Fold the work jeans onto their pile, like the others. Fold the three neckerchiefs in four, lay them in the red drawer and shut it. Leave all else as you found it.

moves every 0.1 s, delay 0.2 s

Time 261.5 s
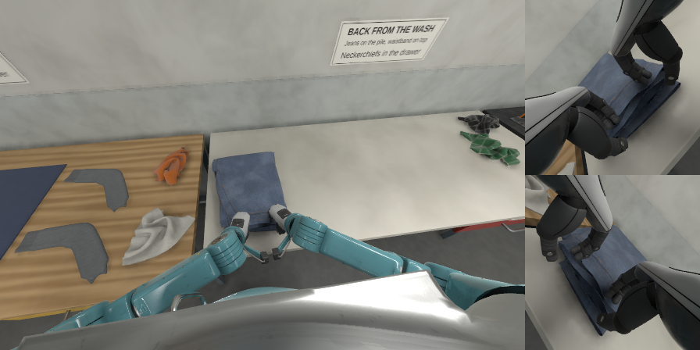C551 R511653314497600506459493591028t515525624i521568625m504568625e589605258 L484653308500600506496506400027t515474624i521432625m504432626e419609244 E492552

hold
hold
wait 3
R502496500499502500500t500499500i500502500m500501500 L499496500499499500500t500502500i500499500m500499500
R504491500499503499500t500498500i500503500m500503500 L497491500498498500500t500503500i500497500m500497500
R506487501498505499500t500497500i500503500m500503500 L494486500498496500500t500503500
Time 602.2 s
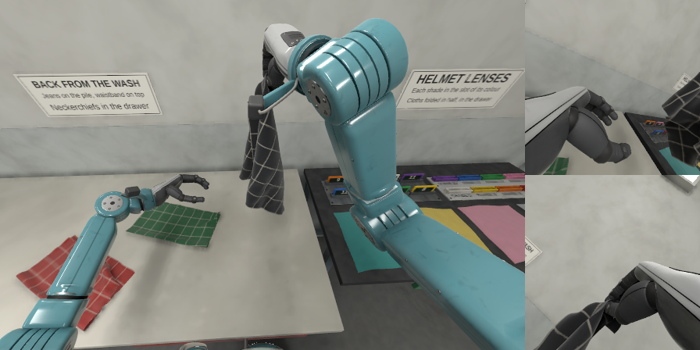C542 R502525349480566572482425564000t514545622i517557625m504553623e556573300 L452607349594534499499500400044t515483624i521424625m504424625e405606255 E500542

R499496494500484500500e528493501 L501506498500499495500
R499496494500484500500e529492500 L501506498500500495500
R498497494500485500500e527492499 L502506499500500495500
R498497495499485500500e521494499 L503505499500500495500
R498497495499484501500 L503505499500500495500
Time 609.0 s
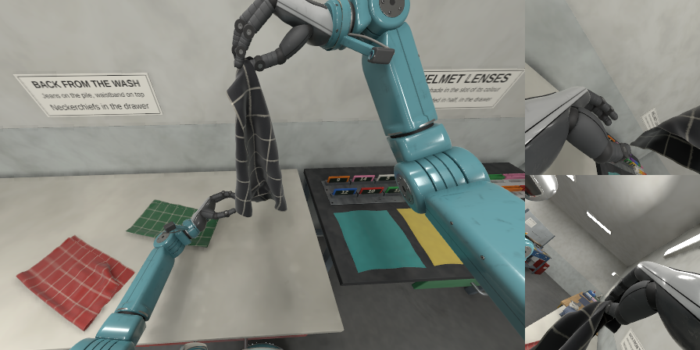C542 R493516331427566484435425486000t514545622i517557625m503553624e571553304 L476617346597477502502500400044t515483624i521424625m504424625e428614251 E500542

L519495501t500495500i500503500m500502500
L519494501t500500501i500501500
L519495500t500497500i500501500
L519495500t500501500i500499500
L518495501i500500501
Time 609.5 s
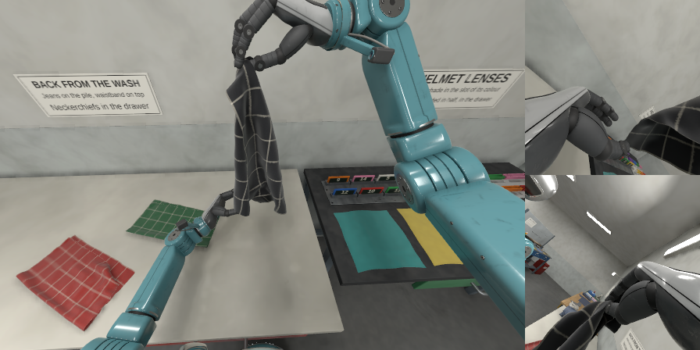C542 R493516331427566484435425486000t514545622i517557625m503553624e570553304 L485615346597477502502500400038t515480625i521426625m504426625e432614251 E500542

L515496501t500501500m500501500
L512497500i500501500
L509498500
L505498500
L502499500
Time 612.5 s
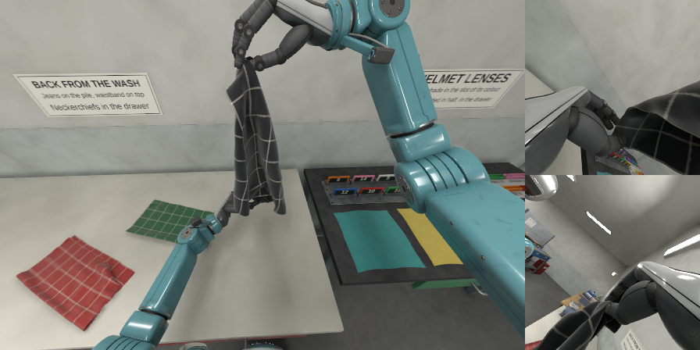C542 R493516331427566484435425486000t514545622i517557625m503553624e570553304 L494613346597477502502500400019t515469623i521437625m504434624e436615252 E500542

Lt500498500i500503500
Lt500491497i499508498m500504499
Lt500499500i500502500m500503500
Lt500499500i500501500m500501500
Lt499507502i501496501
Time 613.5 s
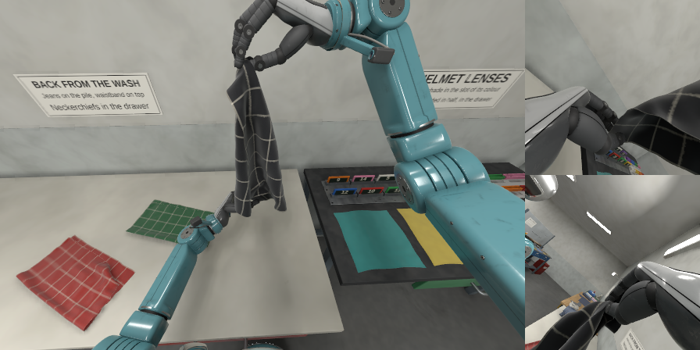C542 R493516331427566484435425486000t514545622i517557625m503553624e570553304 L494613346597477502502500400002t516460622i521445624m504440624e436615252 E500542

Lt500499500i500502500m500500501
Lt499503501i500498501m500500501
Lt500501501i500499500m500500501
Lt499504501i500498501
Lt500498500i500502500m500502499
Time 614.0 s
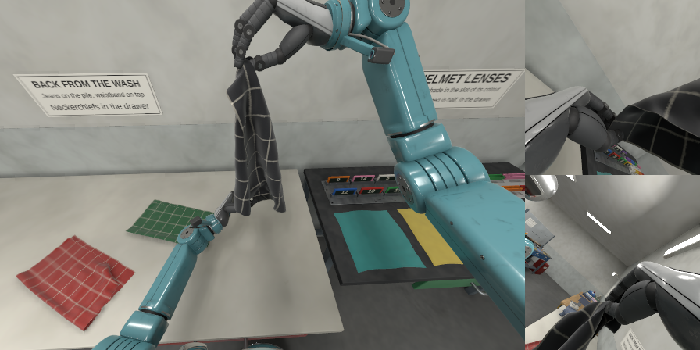C542 R493516331427566484435425486000t514545622i517557625m503553624e570553304 L494613346597477502502500400004t515462623i521444625m504442625e436615252 E500542

Lt500501501i500499501m500501500
Lt500497501i500504500m500506500
Lt500496500i500505500m500505500
Lt500495500i500506500m500506500
Lt501492497i500505498m500503498
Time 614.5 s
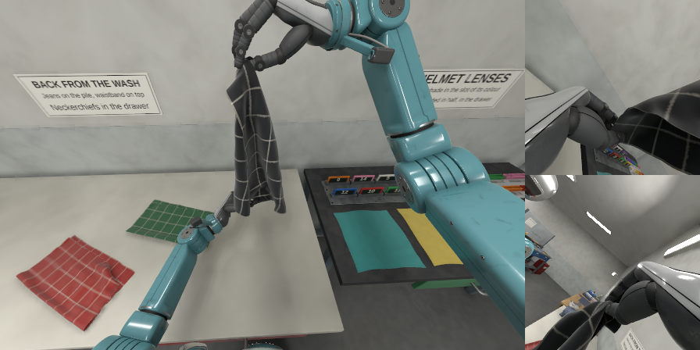C542 R493516331427566484435425486000t514545622i517557625m503553624e570553304 L494613346597477502502500400002t515462625i521445626m504445626e436615252 E500542

Lt502480492i499513494m500507496
Lt504470486i498520490m501510495
Lt504470486
hold
hold
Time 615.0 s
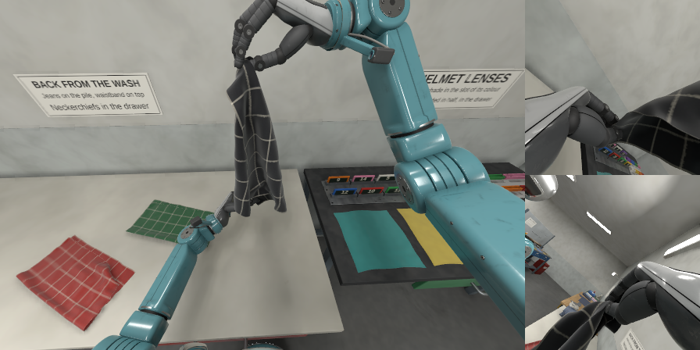C542 R493516331427566484435425486000t514545622i517557625m503553624e570553304 L494613346597477502502500400000t514457624i521449625m505450625e436615252 E500542

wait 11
R510501503499502499500 L494497500501500503500e486500501
R521503506498505498500 L488494501501500507500
R532505508498508497500 L482492501502501511500
R537507509497510497500 L480489501502501513500
R539508510497511496500e533504489 L479487501502500514500
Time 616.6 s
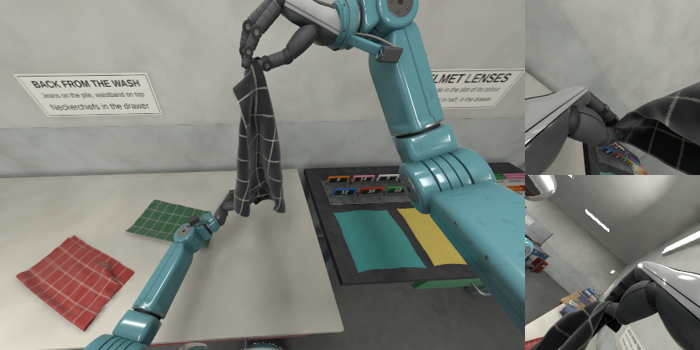C542 R499517333427567487433426490000t514545622i517557625m503553624e577554303 L491611347599484501501501400000t514457624i521448625m505449625e428614252 E500542

R537509510497511496500e532503488 L479487501502500514500
R535510509497510496500 L480486501502500514500
R534512509496510497500 L481486501502500514500
R532512509496511497500 L482485501502501514500
R529512508496511496500 L484484501502501514500
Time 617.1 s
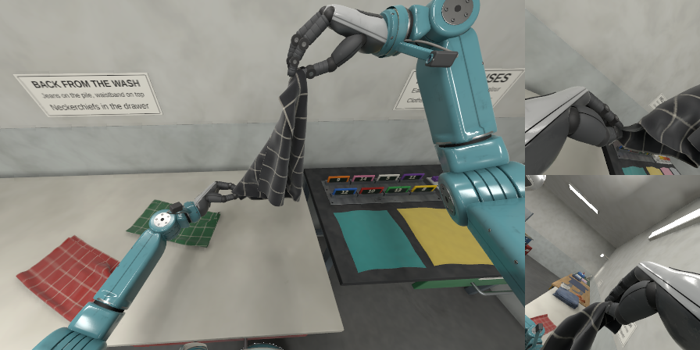C542 R516521338430571496429430506000t514545622i517557625m503553624e589556298 L481606347600507501500505400000t514457624i522448625m505450625e413609254 E500542

R526513506497510496500 L486484501502500514500
R525514506497510496500 L487483501502500514500
R523515506495509497500 L489483501503500514500
R522516507493508498500 L490482501505499515500
R521518507492507499500 L491481500506498515500
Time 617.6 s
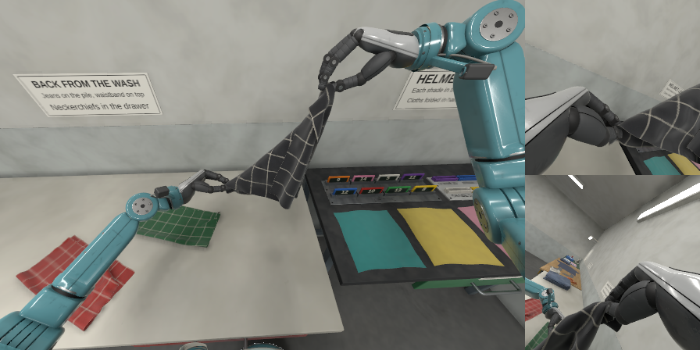C542 R532528342434575504428435524000t514545622i517557625m503553624e600559291 L473599348595532501498508400000t514456624i522448625m505450625e398600258 E500542

R521519506492507499500 L492480500506498515500
R521521505492506499500 L492479500505498515500
R520523505493506499500 L492478500505498515500
R518524505493507499500 L492478500506498515500
R517525505492507499500 L493478500506498515500
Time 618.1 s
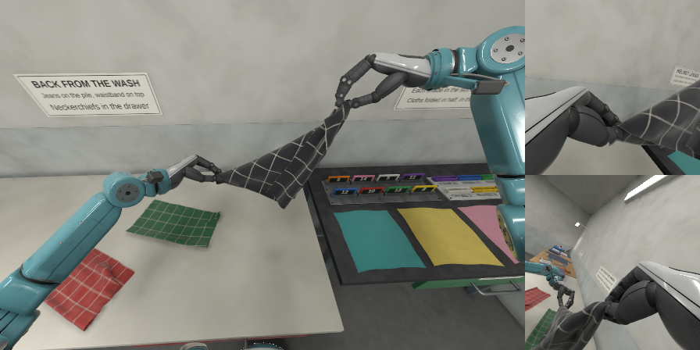C542 R543538345436577502431441542000t514545622i517557625m504553624e607562285 L467590348583555508498518402000t514456624i522448625m505450625e390592262 E500542

R516526504492506499500e511505487 L494477500506498515500
R515527505492506498500 L495477500505498515500
R512527504492507498500 L497476500505498516500
R509528503492507499500 L498475500506498515500
R506528503492507499500m501493496 L499475499506498515500
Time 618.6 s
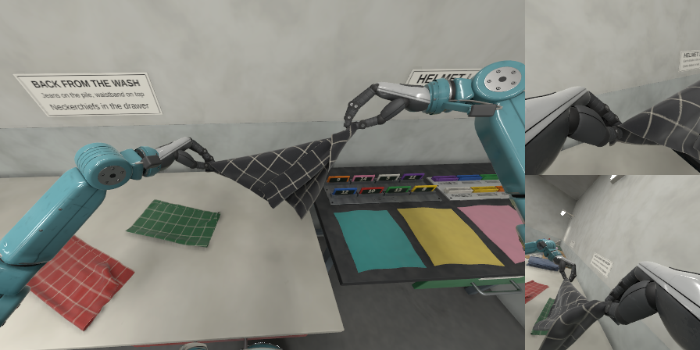C542 R552551347438578499436449557000t514545622i517557625m504553624e612566278 L463578349565574518495527404000t514456624i522448625m505450625e388584269 E500542

R504527503492506500500 L500475499506498514500
R502529502491507502500 L503474499508498513500
R501531502489508505500 L507473499509498511500
R499532502488508507500 L511471498510498510500
R498533503488507507500 L514470498510498510500
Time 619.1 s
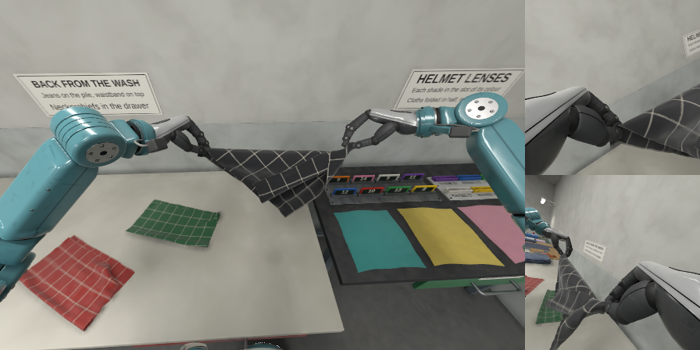C542 R555568348436577494445460573000t514545622i517557625m504553624e614572271 L462564349541586531491538408000t514456624i522448625m505450625e390574280 E500542

R497535503487507507500 L517469499511498510500
R496535502487508507500 L519469499511498509500
R495534501488508507500 L521470498510498509500e521478524
R494532501488508507500 L522471498510498510500e523477523
R493530501488508507500 L521473499510498509500e523479520
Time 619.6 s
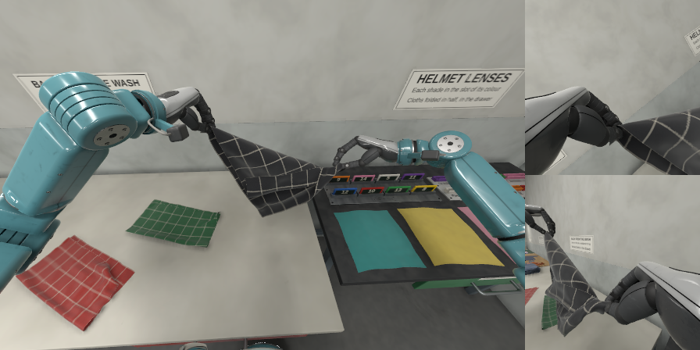C542 R553585349425565487461472588000t515545622i517557625m504553624e613580267 L470548349525584549486553416000t514457624i522448625m505450625e400565292 E500542

R492528501489509507500 L521476499510499507500e520483516
R490526500491510508500 L521479499509501504500
R487524499492510508500 L521480499508502502500
R483523499492511509500e495512489 L522481499507503500500
R480522499492511509500 L523482500507503500500
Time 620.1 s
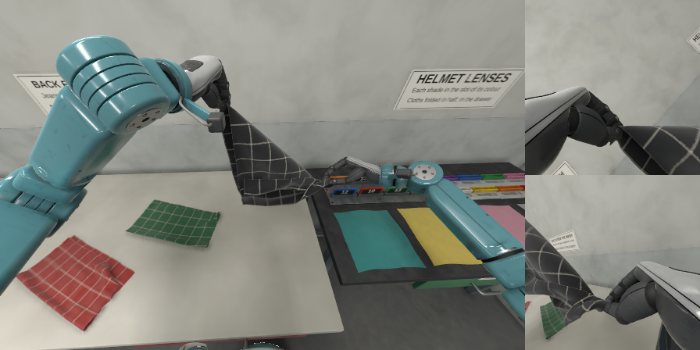C542 R548599350415551489478486597000t515545622i517557625m504553624e610587262 L481535348514576563480564426000t515457624i521448625m505450625e410557301 E500542

R479519499493510508500 L522484500507502500500
R481516499493509507500 L521488499506502500500
R484512499494507506500 L517490499505502500500
R487509499496505504500 L513493500504502500500
R492505499498503502500 L507496500
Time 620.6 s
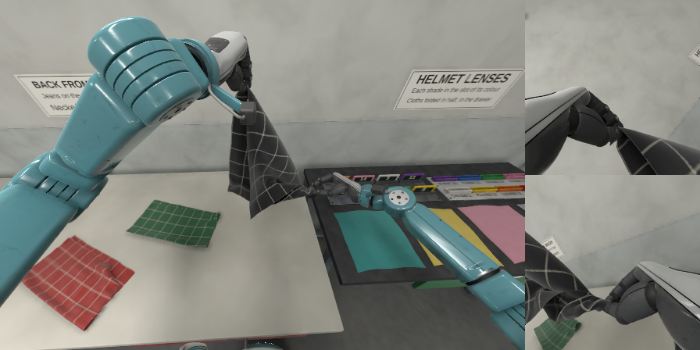C542 R539609350408538497496496600000t515545622i517557625m504553624e607592258 L491528348516569570478572434000t515457624i521449625m505450625e418554304 E500542

hold
L500500500
hold
hold
hold
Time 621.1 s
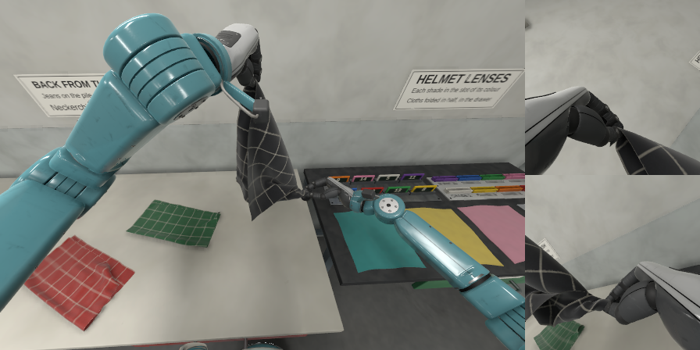C542 R535611350406535501501500600000t515545622i517557625m504553624e606594258 L495525348518567572477574437000t515457624i521449625m505450625e420553304 E500542

hold
hold
hold
hold
hold
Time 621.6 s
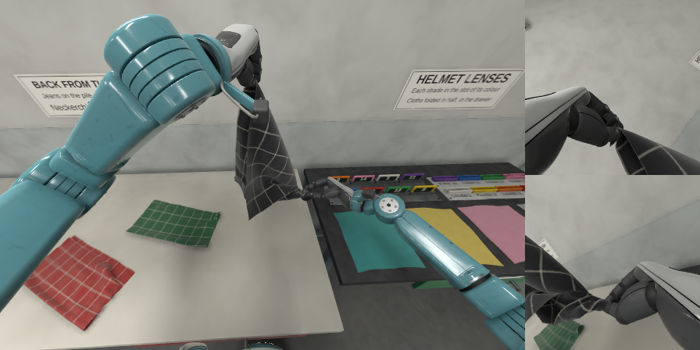C542 R535611350406535501501500600000t515545622i517557625m504553624e606594258 L495526348518567572477574437000t515457624i521449625m505450625e420553304 E500542

hold
hold
hold
hold
R501500500t503517492i503483493m501496497
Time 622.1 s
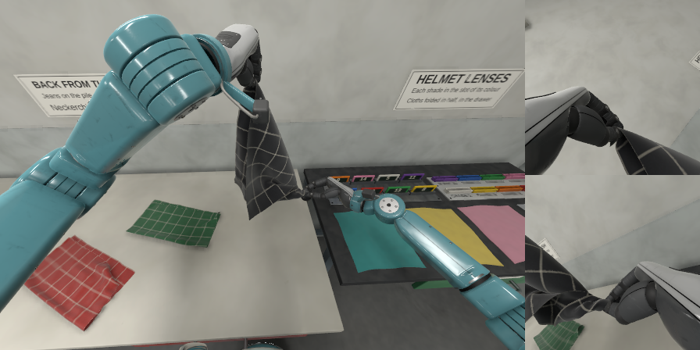C542 R535611350406535501501500600000t515545622i517557625m504553624e606594258 L495526348518567572477574437000t515457624i521449625m505450625e420553304 E500542

R502500500500501501500t502507497i503489496m501499499
R503500500t500489502i503504500m500509501
R503500500t499490502i502502500m500506501
R503500500t499484502i502509500m500510501
R503500500t500493502i501504501m500503501
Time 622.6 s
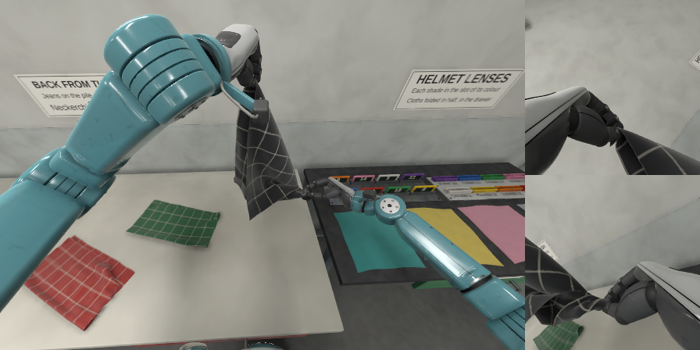C542 R536611350406534501501500600000t516543622i520557625m504555624e606594257 L495526348518567572477574437000t515457624i521449625m505450625e420553304 E500542

R503500500t500492500i500507500m500507500
R503499500t500498500i500502500m500503500
R503499500t500493500i500507500m500507500
R503499500t500498500i500502500m500502500
R503499500t500493500i500506500m500506500
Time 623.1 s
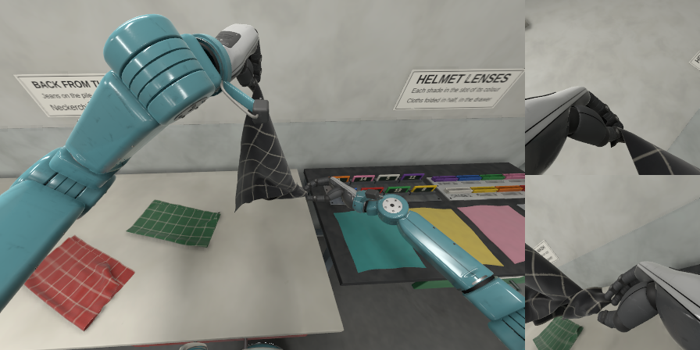C542 R537610350406534501501500600022t515528624i521565625m504566625e606594257 L495526348518567572477574437000t515457624i521449625m505450625e420553304 E500542

R503499500t500498500i500501500m500501500
R503499500t500493500i500507500m500507500
R503499500t500498500i500502500m500502500
R502499500t500495500i500505500m500505500
R501499500
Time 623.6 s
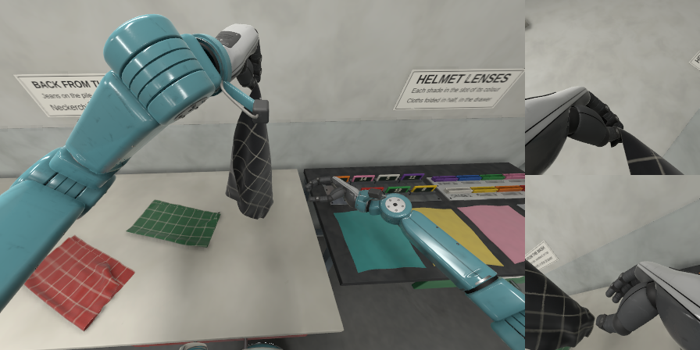C542 R539610350406534501501500600037t515521624i522573625m504573625e607593256 L495526348518567572477574437000t515457624i521449625m505450625e420553304 E500542

hold
hold
hold
hold
hold
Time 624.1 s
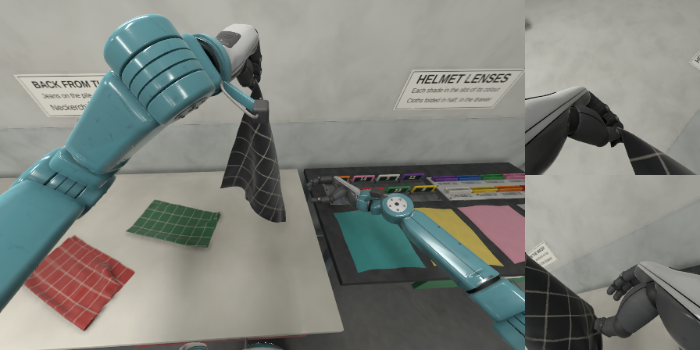C542 R540610350406534501501500600044t515517624i522576625m504576625e607593256 L495526348518567572477574437000t515457624i521449625m505450625e420553304 E500542

hold
hold
hold
hold
hold
